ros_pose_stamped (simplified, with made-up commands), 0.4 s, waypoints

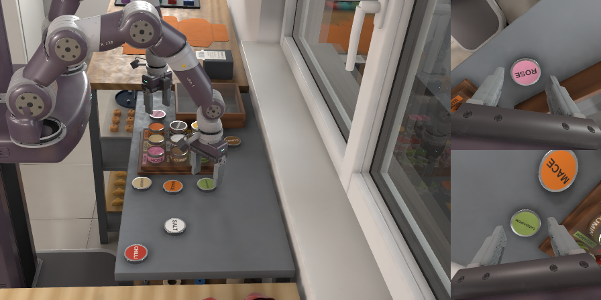R 483 -141 42, -1 1 -100, -71 71 1, 70. L 340 253 42, 0 0 -100, 70 71 0, 70. Base. Camera 376 -1296 893, 11 83 -55, 99 -9 6
right_pose: {position: {x: 0.4827, y: -0.1412, z: 0.0418}, orientation: {x: 0.382, y: -0.924, z: -0.004, w: 0.002}}
right_gripper: {position: 0.0701}
left_pose: {position: {x: 0.3401, y: 0.2529, z: 0.0422}, orientation: {x: 0.380, y: 0.925, z: 0.001, w: 0.002}}
left_gripper: {position: 0.0700}
base: {forward: 0.0000, left: 0.0000, turn_left: 0.000}

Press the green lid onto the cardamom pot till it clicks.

right_pose: {position: {x: 0.4837, y: -0.1419, z: 0.0252}, orientation: {x: 0.382, y: -0.924, z: -0.004, w: 0.002}}
left_pose: {position: {x: 0.3400, y: 0.2529, z: 0.0422}, orientation: {x: 0.380, y: 0.925, z: 0.001, w: 0.003}}
base: {forward: 0.0001, left: 0.0000, turn_left: 0.000}
